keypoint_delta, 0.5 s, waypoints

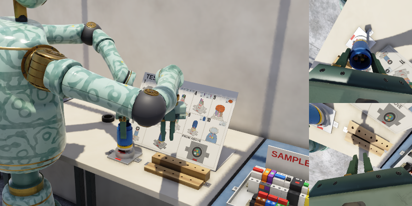R 54 592 1185, -1 100 0, 99 1 12, 17. L -100 642 1320, 0 100 0, 10 0 100, 58. Base. Camera 748, 1 37 93, 100 -2 0

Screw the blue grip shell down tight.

R500500500 L499505501544499466457499531 B500500500
